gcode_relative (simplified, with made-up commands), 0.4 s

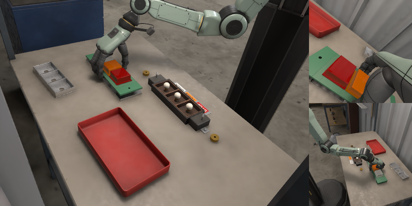R 516 -411 36, 0 0 -100, 97 -26 0, 87, tips 20 3 149, 31 109 150, 9 109 150, -13 51 67. Base. Camera 1071 214 597, -61 -44 -65, -65 75 10

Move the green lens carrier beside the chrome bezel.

G91 G1 X-0.5 Y0.3 Z-3.9 A0.0 B0.0 C0.0 S72.1
M100 (thumb) -0.5 -9.7 0.8
M100 (index) 0.1 5.0 0.3
M100 (middle) -0.2 4.5 0.7
